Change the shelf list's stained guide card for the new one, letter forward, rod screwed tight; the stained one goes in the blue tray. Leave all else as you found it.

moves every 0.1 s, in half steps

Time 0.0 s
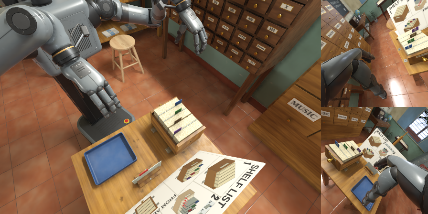C555 R456596322500600500577500436096t517487622i529606624m506607625r482607621e368572286 L531596397500600500423500564096t517513622i529394623m506393625r482393621e491606479

hold
R500494500 L500494500
R500482500e500482500 L500482500e500482500
R500466500e500466500 L500466500e498466500
R500454500e500454500 L498452500e500454500
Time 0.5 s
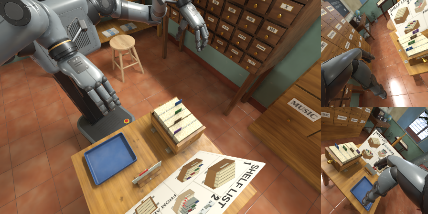C555 R456590322500600500577500436096t517487622i529606624m506607625r482607621e368568286 L531590397500600499423500564096t517513622i529394623m506393625r482393621e491602479

R498446500e502452500 L498446500e504450497
R498446500e502452500 L500446500e504452497
R500454500e500456500 L502456500e500456500
R500458500e500456500 L500458500e498458502
R500462500e498458500 L500460500e498458502
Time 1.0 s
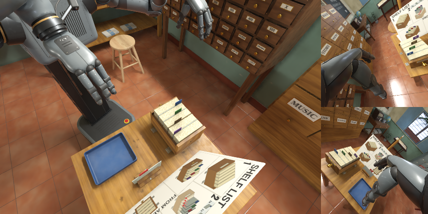C555 R456578322500600500577500436096t517487622i529606624m506607625r482607621e368556286 L531579397500600500423500564096t517513622i529394623m506393625r482393621e491590479

R500470500e498462500 L500470500e495464505
L500486500
hold
R500500500
L500498500
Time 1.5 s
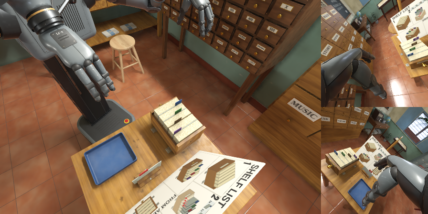C555 R456574322500600500577500436096t517487622i529606623m506607625r482607621e368551286 L531575397500600500423500564096t517513622i529394623m506393625r482393621e491585479

hold
R500500500t500502501i500498501m500498500r500498500 L498500500t500498501i500502501m500502500r500502500
R512508500500502500500t500507502i499493501m500492500r501492500 L502512500503510495500t500493502i499507501m500508500r501508500
R528516500500504500500t500511501i499489501m500488500r501488500 L508528497509522491500t500489501i499511501m500512500r501512500
R547526501498506498500t500510501i499488500m500488500r501489500 L509546495516534486500t500489501i499512500m500512500r501512500
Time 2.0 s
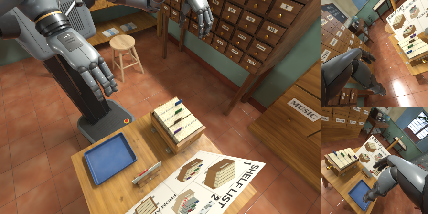C555 R460577322500600500576499435084t517496624i528596625m506597625r483597621e371552287 L532579396505600504430501572084t517504624i528404625m506403625r483403621e490586480

R557532502498506498500t500512500i499489500m500488500r501489500 L509560495520544481500t500488500i499511500m500512500r501512500
R559534504498506498500t500511500i499488500m500488500r501488500 L505570491521554475500t500489500i499512500m500512500r501512500
R559534502497506496500t500511500i499488500m500488500r501488500 L498576488522560473500t500489500i499512500m500512500r501512500
R559534502497508496500t500511500i499488500m500488500r501488500 L492578487522562471500t500488500i499512500m500512500r501512500
R559534502500508498500t500510500i499488500m500488500r501488500 L488578488522562471500t500490500i500505500m500505500r500505500
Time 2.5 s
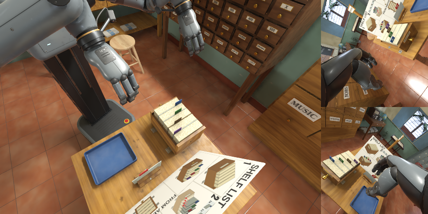C555 R476586323501600498571497430048t517513624i526577625m506578625r485578621e385556289 L533598394534593514476495597048t517486624i526423625m506422625r485422621e484589486

R559534502498506498500t500510500i499493500m500489500r501489500 L482580486522564471500t500498500i500504500m500505500r500504500
R559534502497506496500t500509500i499495500m500495500r500495500 L478578485520566469500t500498500r500502500
R559534502497508496500t500500499m500499500r500497500 L471574484518566467500i500502500m500501500
R559534502497508496500t501510498i499491498m500496499 L465572483515566466500t500490498i500506499m500503499
R559534502499508496500t500503500i500498500m500498500 L463570481515564466500t500499500i500501500m500501500
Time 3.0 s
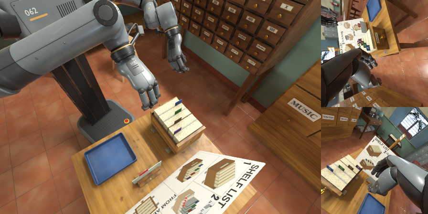C555 R493596323503600496566495425027t518524623i525566624m506569624r485570621e398559295 L527618389566575498531476592036t517479623i526428624m506425624r485424621e478589494

R559534502499506496500t500507499i500496499m500498499 L461570479513564464500t500501500i500499500
R559534502498506498500t499498501i500503501m500501500 L456568478513564460500
R559534502498508498500t499499500 L454566478512564456500t500501500
R559534502497508496500t500498501e544520536 L452562476511562452500
R559534502497506496500 L452560472511558450500
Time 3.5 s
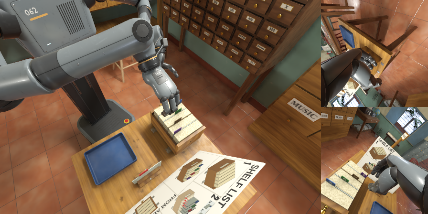C555 R509605323504600494561493421028t517524623i525569625m506569624r485570621e411562303 L516635381580546462560446559040t517482623i526425625m506425625r485424621e474589498

R557536502499506496500 L451558469513554448500
R555536500499506496500 L451554467515550445500
R542540500498506498500 L452550462516548443500
R528542500 L454544458516546443500
R514542500500502498500 L459536455515542445500e486548472
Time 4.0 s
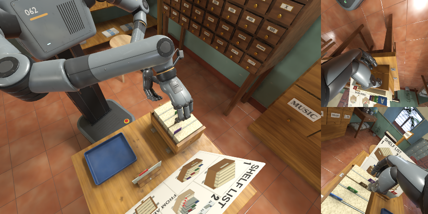C555 R520615323504600493557492419028t517524624i525569625m506569624r485570621e420566313 L505646371573516433544415528040t517482623i526425625m506425625r485424621e470599493

R504542499 L465528452513538450500
R500534500 L476516457511530460500
R500526500 L487508467508522471500
R500516500 L495502480504512483500
hold
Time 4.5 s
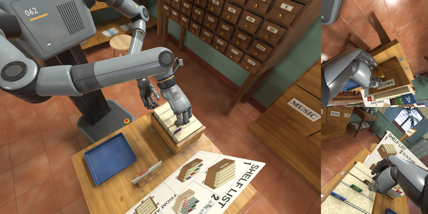C555 R521623323505600493557492418028t517524624i525569625m506569624r485570621e420569315 L498650360557500418517402512040t517482623i526425625m506425625r485424621e470606486

R498500500
hold
L502500500t500498500i500502500m500502500r500502500
L511498492t500495500i500505500m500505500r500505500
L520496485m500505500r500505500
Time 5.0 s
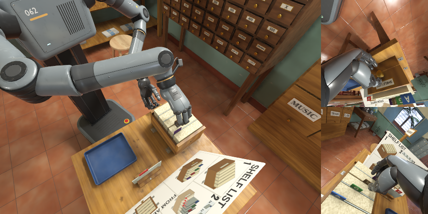C555 R520623323505600493557491418028t517524624i525569625m506569624r485570621e420569315 L500650359557500418517402512034t517479623i526428625m506429625r485428621e471606486

L522498481t500496500i500505500m500505500r500505500
L517498479t500496500i500505500m500505500r500505500
L512498482i500505500m500505500r500505500
L507500489t500496500i500505500m500505500r500505500
L503500495498500500500t500496500i500505500m500499500r500505500
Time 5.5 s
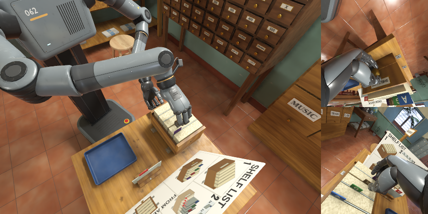C555 R520623323505600493557491418028t517524624i525569625m506569624r485570621e420569315 L503650355557500418518402512022t517473624i525435625m506435625r486435621e474607481

L502498500498500502500t500496500i500499500r500505500
L502498500497500505500t500496500i500499500m500498500r500505500
Lt500496500r500505500
L500500500498500502500t500496500r500506500
L500500500497500505500t500496500r500506500
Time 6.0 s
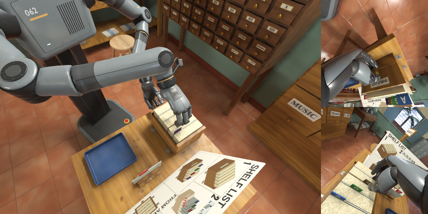C555 R520623323505600493557491418028t517524624i525569625m506569624r485570621e420569315 L504650355557500418520403514018t517468624i525434625m506432625r487443621e474607482

L500500502490500516500t499500500i500502500m500501500r500501500
L502502502482500527500t501491497i499507498m500504499r500495500
L500502500471500540500t502483494i499511497m500506498
L500502500461500554500t503476490i499514495m500508497
L498504500450500574500m500508497
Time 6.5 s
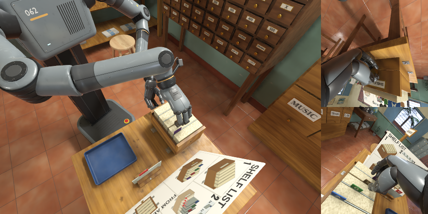C555 R521623323505600493557491418028t517524624i525569625m506569624r485570621e420569315 L505650355557500418553424537014t514466623i525438624m506433625r486440621e472606485

L496504501438500590500t506474489i499514495m500509496
L494500499433498594500t509471487i499514495m500511496
L492498499434498592500t510470487e502510486
L494496501456500561500i499515494e506506485
Li499516494
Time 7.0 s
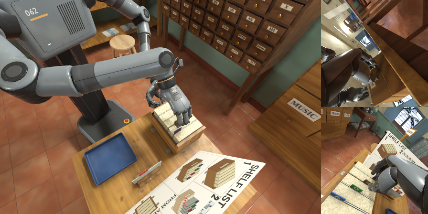C555 R521623323505600493557492418028t517524624i525569625m506569624r485570621e420569314 L504651355557501418582500557013t517465623i525436624m506433625r486440621e471607484

L496494501496500503500
hold
L496496501496500503500t505472487
L494498499474500534500
L492502499448500572500
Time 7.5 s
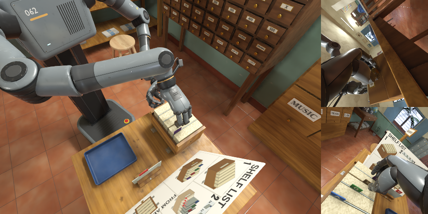C555 R520623323505600493557492418028t517524624i525569625m506569624r485570621e420569314 L504651355557500418581513557013t517465623i525436624m506434625r486440621e471608483

L490500499434500592500
L490498497431498597500e472550445
L490496497431498599500
L492494499431498597500
L492492499431498595500
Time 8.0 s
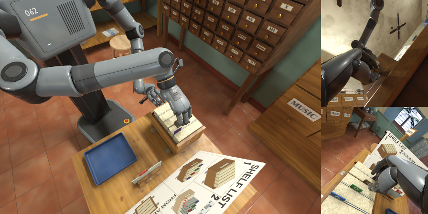C555 R521623323505600493557492418028t517524624i525569625m506569624r485570621e420569315 L503652354557501418528594520013t517465623i525437624m506434625r486440621e463621468

L494490501431498597500
L496490501431498597500e448528473
L496488503431498597500e449522485
L499488504431498597500t504470486m500509496e445518494
L501490506431498597500e442514502
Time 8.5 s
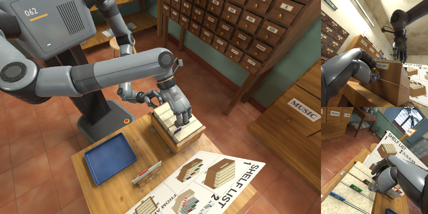C555 R520623323505600493557492418028t517524624i525569625m506569624r485570621e420569315 L502651353557500418443572461013t517466623i525438624m506435624r486440621e448629462

L503490506431496597500e443510510
L505492507433496598500e446506516
L505496509433498596500e450502519
R503500504 L507498509434498592500e458500520
L505500509458498560500
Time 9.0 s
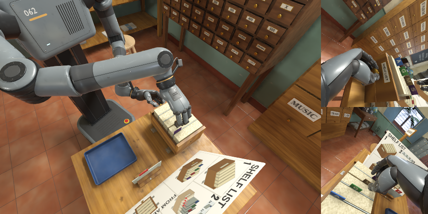C555 R520623323505600493557492418028t517524624i525569625m506569624r485570621e420569315 L502649353557500418422471445013t515466623i525438624m506435624r486440621e435630464

L503500508483500523500
hold
hold
L503502506504500497500t506475490i499512496m500508497
L501502504505500495500t502490497i500505499m500503499
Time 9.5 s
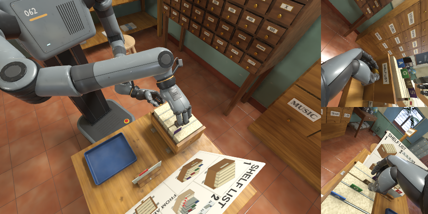C555 R520623323505600493557491418028t517524624i525569625m506569624r485570621e420569315 L502649354557500418425460448014t515466623i525438624m506434624r486440621e434630465

R500500502 L500504502505500493500t500501500i500499500m500499500
L500504500510500486500i500499500m500499500r500498500
R500500500 L498502500532500455500t500501500i500498500m500498500r500497500
L498502498558502421500t499500499i500498500m500497500r500497500
R500500498 L497500494569504403500t499503499i500495500m500495500r499494500e551496487
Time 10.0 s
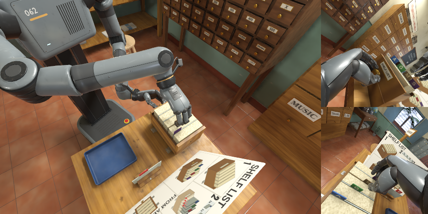C555 R520623324505600493557491418028t517524624i525569625m506569624r485570621e420569315 L502650354558501418419510443021t516471623i525435624m506432625r486436621e436631463

R500500498 L497500494569504401500t500506499i500495500r499492500
L499502496569504399500t501507500m500499500
L497502496571502399500t501504500i500498500m500501500r500497500e560486498
L498502498571502399500t501501500
L500502500569504401500
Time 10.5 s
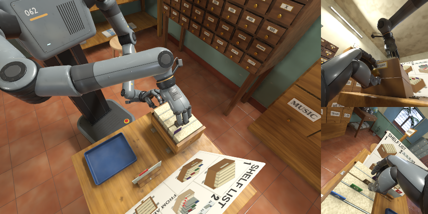C555 R520623323505600493557491418028t517524624i525569625m506569624r485570621e420569314 L502651354558500418472594481030t516477623i526431624m506430625r485429621e452628462

R502500502 L500504502569504401500
L502504502569502401500t500499501e560464538
L502504502571502401500
L502500500571502401500
R498498500 L502500502571502399500
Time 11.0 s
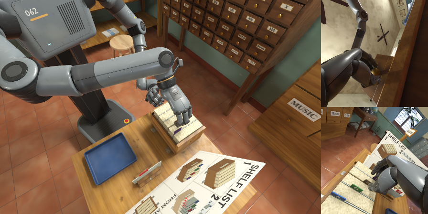C555 R521623323505600493557491418028t517524624i525569625m506569624r485570621e420569315 L503651354558500419557571540030t517476624i526431624m506430625r485429621e466618473

L500500502571502401500e538442555
L500500502571502401500
L500498502571504401500
L500498500571502403500
L500496500569502403500
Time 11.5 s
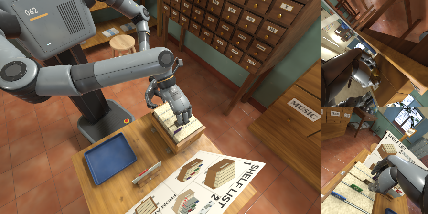C555 R520623323505600493557491418028t517524624i525569625m506569624r485570621e420569315 L504651355557500418580478556029t517476624i526431624m506430625r485429621e470606486

L500496500569502401500
L500496500569502401500
L500496498569500403500
L500496498567500404500e520516457
L499496496569500401500
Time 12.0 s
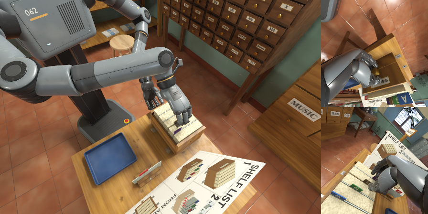C555 R520623323505600493557491418028t517524624i525569625m506569624r485570621e420569315 L504650355556500417508401506029t517476624i526431624m506430625r485429621e473607482

L497498496564498410500
L498500498539498444500
L496502499513500480500
L498502500
hold
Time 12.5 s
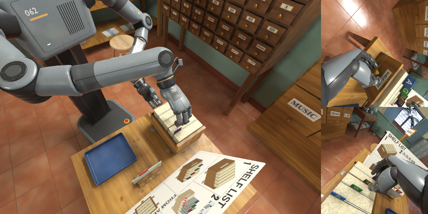C555 R520623323505600493557491418028t517524624i525569625m506569624r485570621e420569314 L503649355557499418474405483029t517476624i526431624m506430625r485429621e475611473

L500502500500498502500
hold
Lt500494500i500504500m500505500r501506500
L500500500498500502500
L498502500t500494500i500504500m500505500r501506500
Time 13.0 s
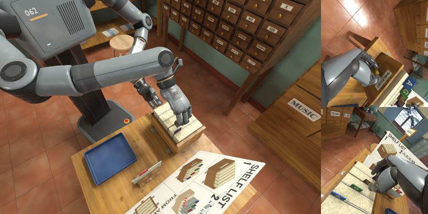C555 R520623323505600493557491418028t517524624i525569625m506569624r485570621e420569314 L503649355558500418476405483021t517471624i525434624m506433625r486435621e475611473

L498502500498500502500t500495500i500504500m500500499r501506500
L498500500499500504500t500495499i500504500m500499499r501506500
L500498500499500504500t500499500i500499500m500501500r500504499
L500500500498500502500t501488496i500506498m500505499r500501499
L500500500496500503500t503476491i499513495m500508498
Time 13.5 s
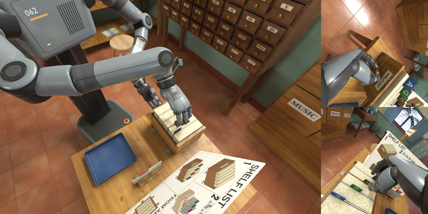C555 R520623323505600493557491418028t517524624i525569625m506569624r485570621e420569315 L503649355557500418478404484017t516468624i525435625m506434624r486441621e475611473

L500502502481500525500t504472488i499516494m500509497
L503504504456500563500t503479492i499513496m500507498e489482548
L503506506438500590500t504478491
L501506506433500598500t504474489i499514495m500508497
L501508504431500601500t505471487i499516494
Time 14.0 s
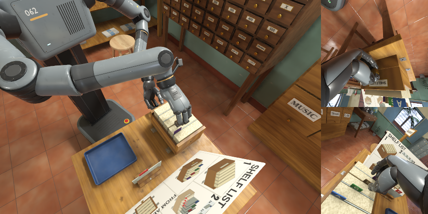C555 R520623323505600493557491418028t517524624i525569625m506569624r485570621e420569314 L504650355557500418543415530014t516467623i525437624m506436624r486440621e472606484

L498508502433500598500t505470486i499517494m500509496
L496508503433498598500
L496508501431498599500e501506490
L494506501431498599500
L494504499431498599500
